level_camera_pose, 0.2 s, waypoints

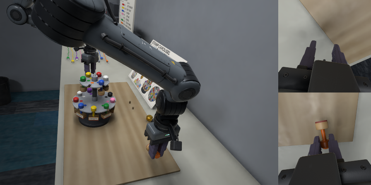R 110 465 451, -3 100 7, 91 0 42, 20. L -241 463 1037, 0 100 0, -48 0 -88, 40. Base. Camera 537, 5 48 88, 99 -11 0
R528616363497600507591500542020 L440616509500600500452500412040 B500500500

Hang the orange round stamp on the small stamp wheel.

R529616369513596475589500546000 L440616510
